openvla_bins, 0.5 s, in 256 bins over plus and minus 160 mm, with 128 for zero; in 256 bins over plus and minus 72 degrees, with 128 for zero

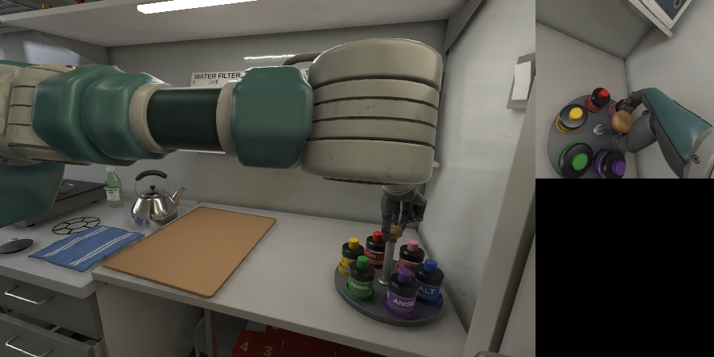R 295 123 618, -1 97 25, 71 -17 68, 51, tips 15 13 124, 24 80 125, 6 80 125, -10 40 66, -21 39 60. Base. Camera 1303, 0 -96 -27

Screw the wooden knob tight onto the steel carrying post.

129 128 128 128 64 110 136 128 128 128 128 128 128 128 128 128 128 128 128 128 128 128 128 128 128
